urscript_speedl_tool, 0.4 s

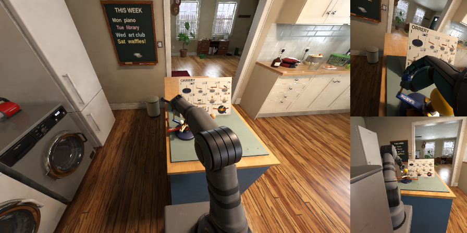R -9 445 619, -37 87 33, 53 -9 85, 17, tips 12 25 104, 19 54 105, 5 56 105. Base. Head -5 39. Camera 1479, 0 63 77, 100 0 0

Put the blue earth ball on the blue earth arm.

speedl(in_tool([-0.003, -0.001, 0.003, 0.00, 0.00, 0.00]), a=5)
rq_move(247)
set_thumb([0.000, 0.000, 0.000])
set_index([0.000, 0.000, 0.000])
set_middle([0.000, 0.000, 0.000])
set_base([0.000, 0.000, 0.000])
set_head([0.00, 0.00])
